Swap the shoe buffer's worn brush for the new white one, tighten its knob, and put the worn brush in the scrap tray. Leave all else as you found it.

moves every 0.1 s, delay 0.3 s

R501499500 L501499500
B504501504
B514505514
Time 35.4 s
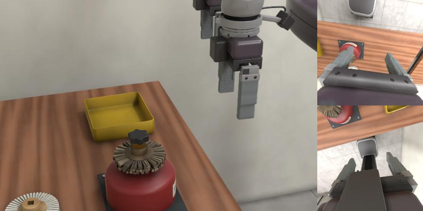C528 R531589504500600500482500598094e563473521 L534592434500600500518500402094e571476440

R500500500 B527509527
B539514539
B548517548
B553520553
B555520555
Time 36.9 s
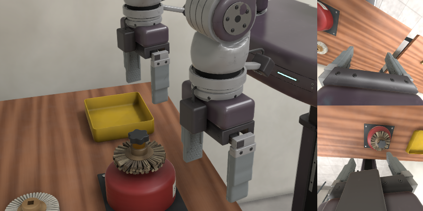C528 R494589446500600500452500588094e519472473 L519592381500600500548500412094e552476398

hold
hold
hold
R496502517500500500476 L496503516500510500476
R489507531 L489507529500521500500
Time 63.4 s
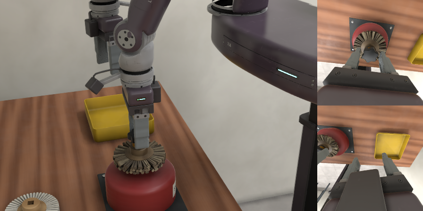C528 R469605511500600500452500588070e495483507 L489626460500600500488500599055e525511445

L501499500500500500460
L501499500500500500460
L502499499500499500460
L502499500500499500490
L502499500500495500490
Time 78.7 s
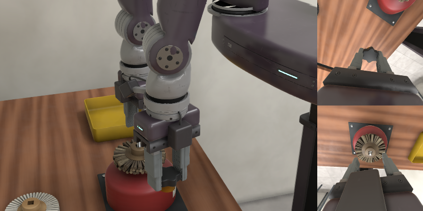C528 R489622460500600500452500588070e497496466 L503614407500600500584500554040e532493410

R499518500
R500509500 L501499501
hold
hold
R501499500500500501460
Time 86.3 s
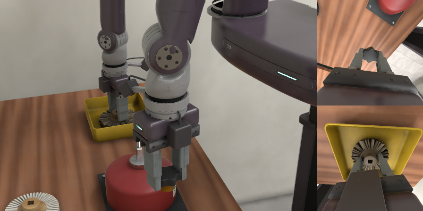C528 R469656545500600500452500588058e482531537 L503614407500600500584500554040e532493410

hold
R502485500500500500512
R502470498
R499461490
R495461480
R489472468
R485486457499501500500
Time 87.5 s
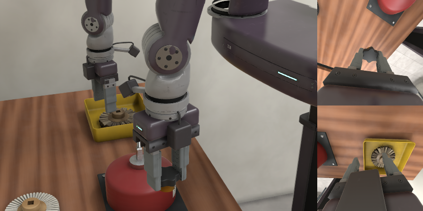C528 R461638523500600500453500588070e479514521 L503614407500600500584500554040e532493410

R484503450
R484504450499501500500
R483504450
R484504450
R484503450
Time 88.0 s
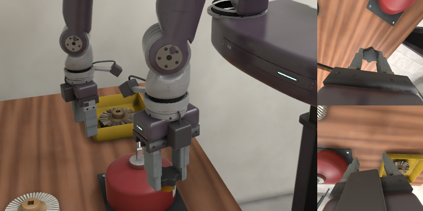C528 R452640497500600501453499588070e474517500 L503614407500600500584500554040e532493410

R484503450
R484504450499501501500
R484504451
R484503453
R486502458500500500500
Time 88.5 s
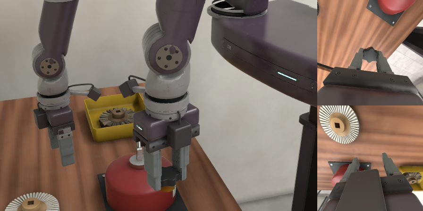C528 R442643470500600500454500589070e473523481 L503614407500600500584500554040e532493410

R489502466
R493502476
R496501484
R499499491
hold
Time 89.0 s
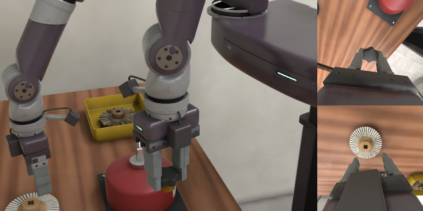C528 R434645449501600501455500589070e474533467 L503614407500600500584500554040e532493410

hold
hold
R495508498500502501488
R490517495500503501500
R492521496500503500500
R496521498499503500500
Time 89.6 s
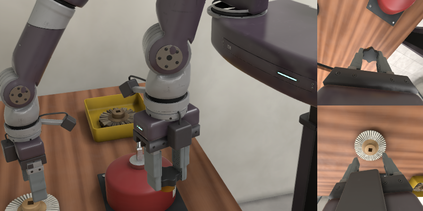C528 R433645445500600500455500589070e474535465 L503614407500600500584500554040e532493410

R499517500
R501511500500501501500
R502505500
hold
hold
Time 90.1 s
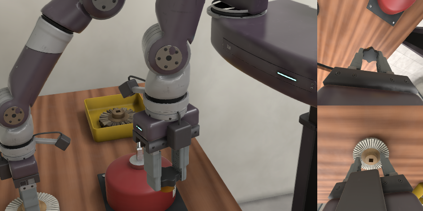C528 R429655444500600500459501591058e473548465 L503614407500600500584500554040e532493410

R501499500500500500460
R501499500500500500460
R501499501500500500460
R501499501500500500490
R501499500500500500490
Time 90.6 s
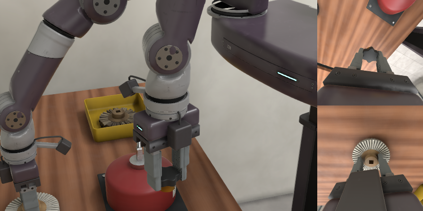C528 R430657444500600500460500591046e473550465 L503614407500600500584500554040e532493410

R501499500500500500490
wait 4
R501487500
R501474500
R501462500
R502454500500499500500
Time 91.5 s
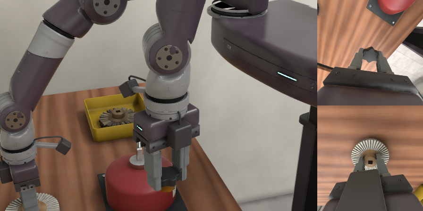C528 R430656444500600500460500591036e473550465 L503614407500600500584500554040e532493410

R504449500500498500500
R507448502
R517452505500499499500
R527456507
R538466510500498500500
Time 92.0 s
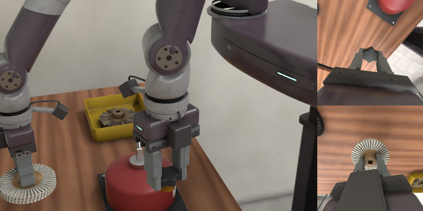C528 R430637444499600500458500591036e474530466 L503614407500600500584500554040e532493410

R545476512
R550484513501499499500
R551489514501499499500
R551492514500498499500
R552493514500498499500
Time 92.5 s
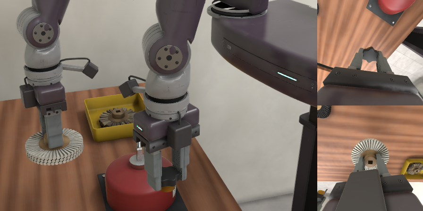C528 R446617448498600499456500590036e484505468 L503614407500600500584500554040e532493410

R551496514
R550498514500499499500
R543502512
R534506510
R520510506
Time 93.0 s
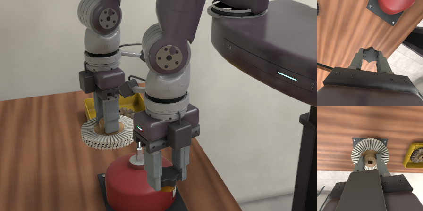C528 R473614456499600500454500589036e496493470 L503614407500600500584500554040e532493410

R508511502
R502507500
hold
hold
hold
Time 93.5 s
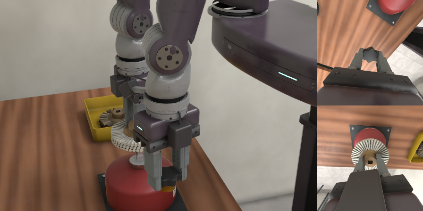C528 R487619460500600500453500588036e500493469 L503614407500600500584500554040e532493410

R501500500
R501503500
R501504500500499500500
R501504500
R501504500
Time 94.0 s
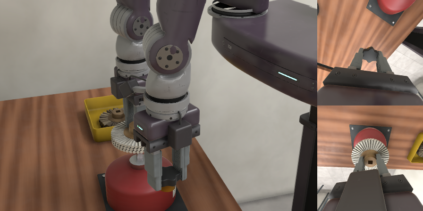C528 R487619460500600500453500588036e499494468 L503614407500600500584500554040e532493410

R501504500
R501504501
R502505501
R501505500
R501504500
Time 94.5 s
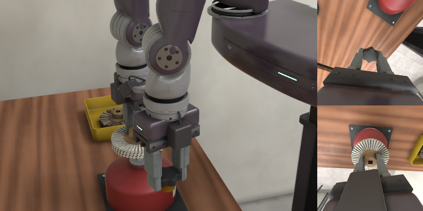C528 R487622459500600500452500588036e498497467 L503614407500600500584500554040e532493410

R501504500
R501504500
R501504500
R501505500
R501505500
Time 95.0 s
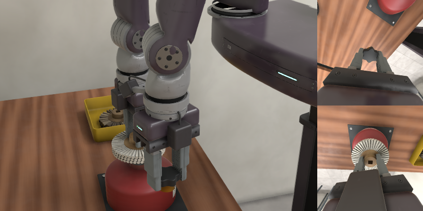C528 R487626459500600500452500588036e496500466 L503614407500600500584500554040e532493410

R501504500
R501504500
R501504501
R501504501
R501504500
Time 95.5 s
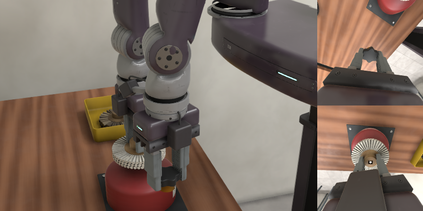C528 R487629459500600500452500588036e495503465 L503614407500600500584500554040e532493410

R502504500
R502504500
R501503500
hold
hold
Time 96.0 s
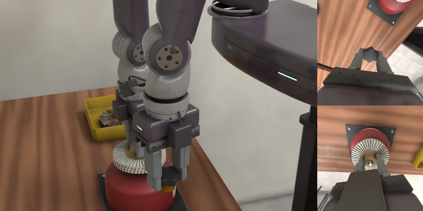C528 R487632459500600500452500588036e495506465 L503614407500600500584500554040e532493410

R501499500
hold
hold
hold
R501499500500500500522
hold
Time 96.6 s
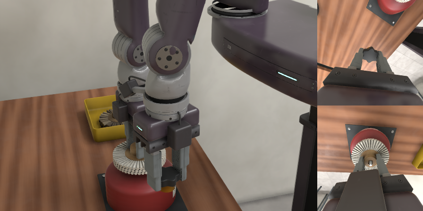C528 R487632459500600500452500588036e495506465 L503614407500600500584500554040e532493410

hold
hold
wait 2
R501487500
R500473502e511477510 L500499503
R497465510e514470520 L498499514
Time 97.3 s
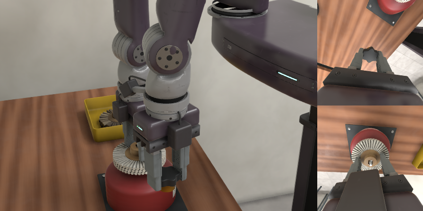C528 R487632459500600500452500588058e495506465 L503614407500600500584500554040e532493410

R492463520 L494499527
R486472534 L491499539
R481484545 L489500546
R478493549 L487500548
R479496550 L487500548
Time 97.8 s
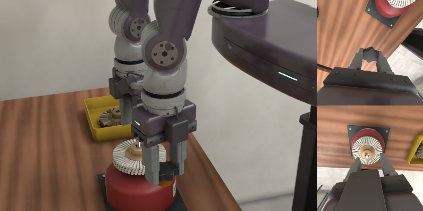C528 R486619463499600499452500588058e501494473 L501614412500600500584500554040e531493414

R480497550 L488500548
R479497549 L490500548
R481497546 L490501547
R483497542 L489504544
R486498534 L491509535
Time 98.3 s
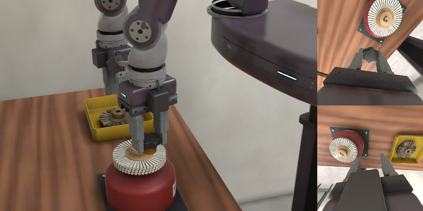C528 R474614489500600499452501588058e496491493 L494614438500600499584501554040e529496431

R491498524 L494513525
R496498512 L498514512
L501513503
L502507499
hold
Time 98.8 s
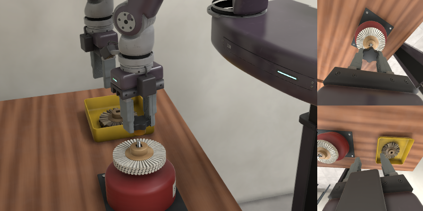C528 R465613510500600499452501588058e493492506 L489618459500600499584500554040e527504443

hold
hold
hold
R501499500
hold
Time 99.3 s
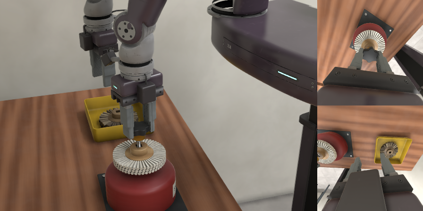C528 R465613510500600500452500588058e493492507 L489622460500600500584500554040e526507444

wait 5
L501499499
hold
hold
hold
L502501499
L501502498
L501503498
L501504499
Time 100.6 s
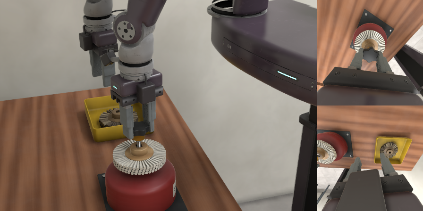C528 R465613511500600500452500588058e493492507 L489622460500600500584500554040e526507444

L502504500
L502503500
L501503500
L501503499
L501502500501500500500
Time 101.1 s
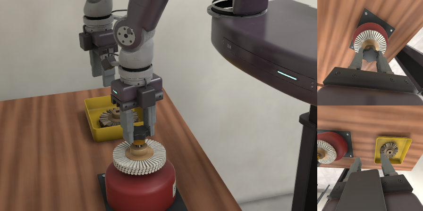C528 R465613511500600500452500588058e493492507 L489624460500600500584500554040e525509444

hold
hold
hold
L501501500500522500500
L501501500500545500500
L502501500501553500500
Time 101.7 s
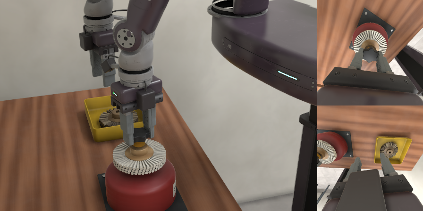C528 R465613511500600500452500588058e493492507 L489625460500600500584500554040e525510444

L502501500500553500500
L502501500500554500500
L502500500501554500500
L503500500500555500500
L503500500500554500500
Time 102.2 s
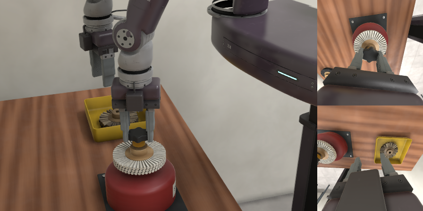C528 R465613511500600500452500588058e493492507 L489625459500600500599500485040e525510444

L503500500500553500500
L503500499500553500500
L503500499500553500500
L503500499500553500500
L504500499500553500500
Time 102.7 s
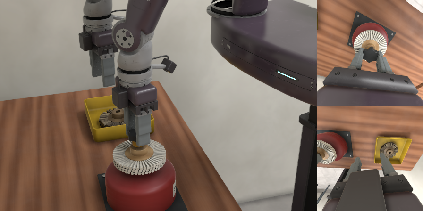C528 R465613511500600500452500588058e493492507 L488625460500600500539500408040e525510444

L504500498500553500500
L503500498500554500500
L503500498500553501500
L503500498500554501500
L503500498500553500500
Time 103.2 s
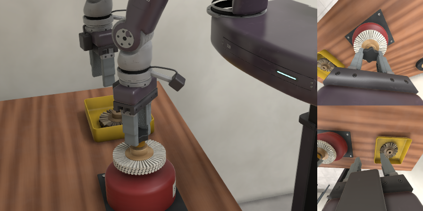C528 R465613511500600500452500588058e493492507 L488625460500600500443500418040e525510444

L503500497500553501500
L502500497500554501500
L502500497500554501500
L502500497500554501500
L502500497500553501500
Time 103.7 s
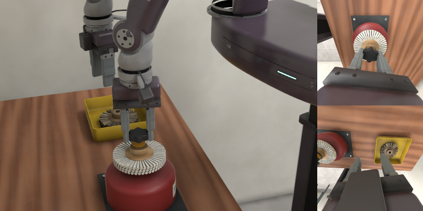C528 R465613511500600500452500588058e493492506 L489625460500600500400500494040e525510444

L501500498500553501500
L501500498500553501500
L501500498500549501500
L501500498500531501500
hold
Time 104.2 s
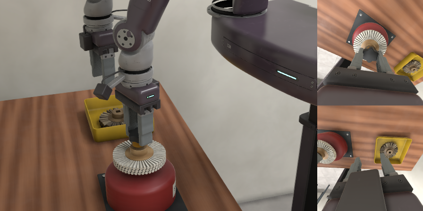C528 R465613511500600500452500588058e493492506 L489625460500600500451500587040e525511444

L501500498501502500500
hold
hold
L501499499500500500500
hold
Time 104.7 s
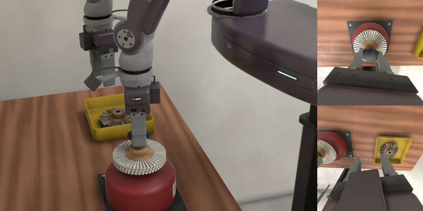C528 R465613511500600500452500588058e493492507 L489625460500600500496500600040e525511444

hold
hold
L501499500
hold
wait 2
L501499500500500500515
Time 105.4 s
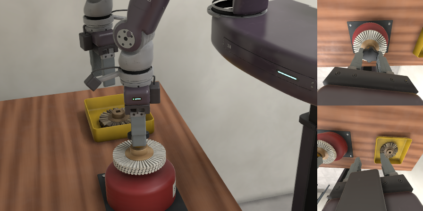C528 R465613511500600500452500588058e493492507 L489625460500600500496500600040e525511444

hold
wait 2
L502499499
L502499499501486501500
L501500499501464501500
L501500498500451500500
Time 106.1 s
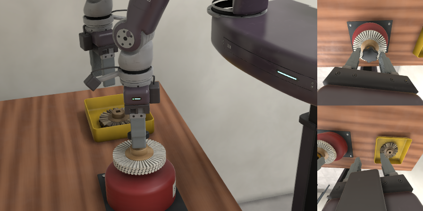C528 R465613511500600500452500588058e493492507 L489625460501600500496500600055e525511445

L501499499500447499500
L501499500500446499500
L501499500500447500500
L502499499500448500500
L502499499500447500500
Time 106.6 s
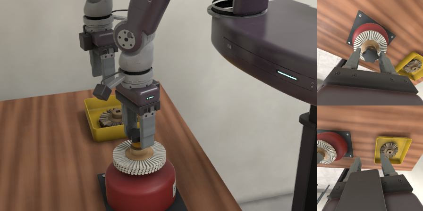C528 R465613511500600500452500588058e493492507 L489625460500600500436500577055e525511444

L502499500500447500500
L501499500500448500500
L501499500500447500500
L501499499500446500500
L502499499501448500500
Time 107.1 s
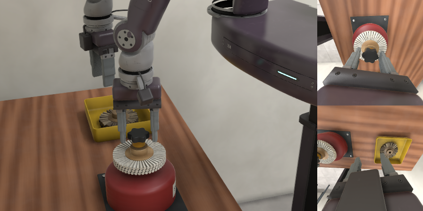C528 R465613511500600500452500588058e493492507 L489625460500600500401500487055e525510444

L502499499501447500500
L501499500500447499500
L501499500500446499500
L501500500500447500500
L502499500500447500500
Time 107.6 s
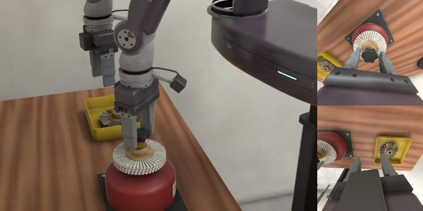C528 R465613511500600500452500588058e493492507 L489625460500600500448500414055e525510444

L502499500500447500500
L502499499500447500500
L501499499500447500500
L501499500501447500500
L501499500500447501500
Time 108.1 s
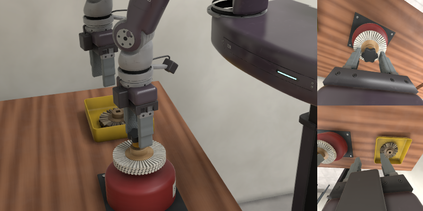C528 R465613511500600500452500588058e493492507 L489625460500600500554500416055e525511444

L501499499500448500500
L502499500500446500500
L502499500500447500500
L501499500500461500500
L501499499500483500500
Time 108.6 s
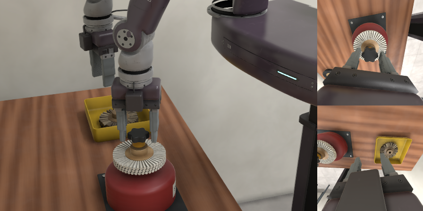C528 R465613511500600500452500588058e493492507 L489625460500600500600500491055e525511444

hold
hold
L501499500500501501460
L501499500500500501460
L501499500500500500460
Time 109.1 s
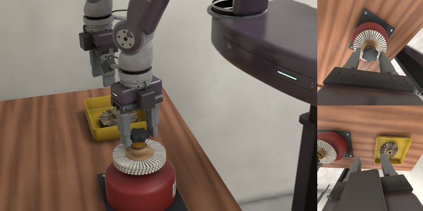C528 R465613511500600500452500588058e493492507 L489625460501600500584499554055e525511444

hold
hold
L501499500500514500500
L501499500500536500500
L502499500500549500500
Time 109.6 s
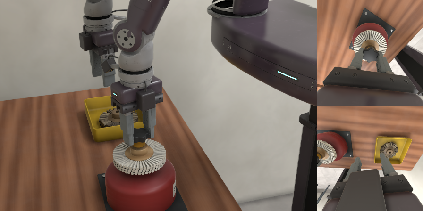C528 R465613511500600500452500588058e493492507 L489625460500600500584500554040e525511444

L502499500500553500500
L502499500500553500500
L502499500500553501500
L502499500500553501500
L503499500500553501500
